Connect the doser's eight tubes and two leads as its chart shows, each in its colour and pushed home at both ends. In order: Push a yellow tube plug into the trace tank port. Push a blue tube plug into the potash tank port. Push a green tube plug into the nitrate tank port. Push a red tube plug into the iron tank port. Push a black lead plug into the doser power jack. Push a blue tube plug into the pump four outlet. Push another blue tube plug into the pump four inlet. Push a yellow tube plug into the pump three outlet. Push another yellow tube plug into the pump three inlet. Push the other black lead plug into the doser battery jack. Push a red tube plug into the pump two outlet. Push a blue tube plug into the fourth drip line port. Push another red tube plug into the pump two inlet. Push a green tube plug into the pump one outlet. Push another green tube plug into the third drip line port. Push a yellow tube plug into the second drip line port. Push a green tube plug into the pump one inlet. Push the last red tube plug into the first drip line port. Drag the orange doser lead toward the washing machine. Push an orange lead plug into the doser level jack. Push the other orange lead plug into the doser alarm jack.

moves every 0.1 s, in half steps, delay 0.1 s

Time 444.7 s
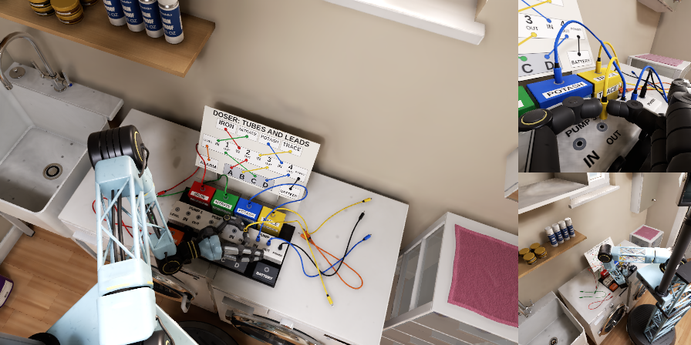C562 R502827369591508539540496408003t500485657i530602674m500512659r470595676e421713377

hold
hold
hold
hold
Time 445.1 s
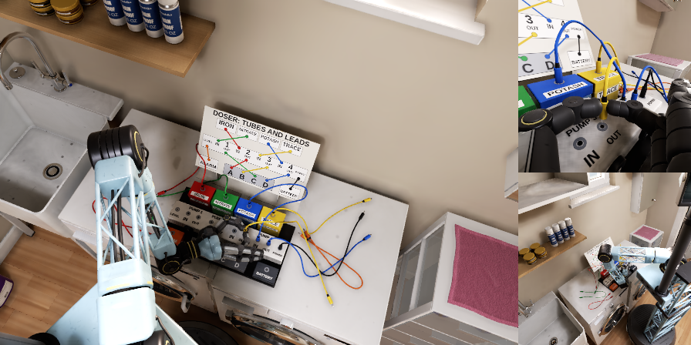C562 R501827369591509540540496408003t500485657i530602674m500512659r470595676e421713377

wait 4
R500502500
R502504501501500503500
R503506499
R503508499499500502500
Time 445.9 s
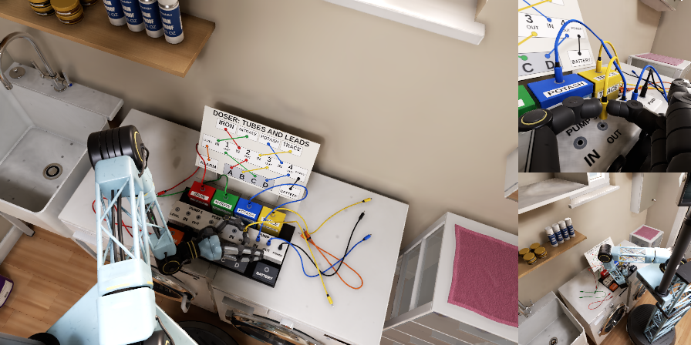C562 R501828369591509540540497408003t500485657i530602674m500512659r470595676e421713377

R502508501
R500508500
R503508499
R504510500
